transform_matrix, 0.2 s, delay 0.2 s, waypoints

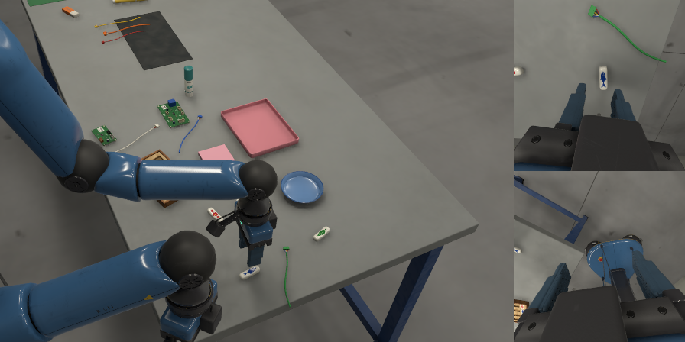R 526 82 220, 0 0 -100, 0 -100 0, 94. L 509 384 75, 0 0 -100, 69 -73 0, 40. Base. Camera 748 -321 1091, -22 66 -72, 92 38 6
right matrix: 1.000 0.000 0.000 0.526 0.000 -1.000 0.000 0.082 0.000 0.000 -1.000 0.220; gripper: 0.094
left matrix: 0.726 0.687 -0.004 0.509 0.687 -0.726 0.002 0.384 -0.001 -0.005 -1.000 0.075; gripper: 0.040
base: 0.000 0.000 0.000

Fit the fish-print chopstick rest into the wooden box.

left matrix: 0.558 0.830 0.003 0.514 0.830 -0.558 0.002 0.380 0.004 0.002 -1.000 0.043
base: -0.001 0.000 0.000
